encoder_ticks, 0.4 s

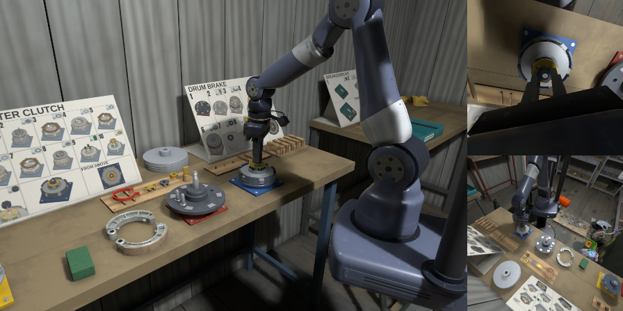R joints 18 29 96 0 54 -22, 449 -123 94, 1 0 -100, -8 100 0, 23. Torso joints 499. Base. Camera 118 814 517, 37 -84 -39, -91 -41 1
2250,2379,3144,2050,2665,1794,23,499,0,0,2048

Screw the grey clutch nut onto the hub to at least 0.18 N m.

2249,2385,3143,2050,2666,2383,0,499,0,0,2048
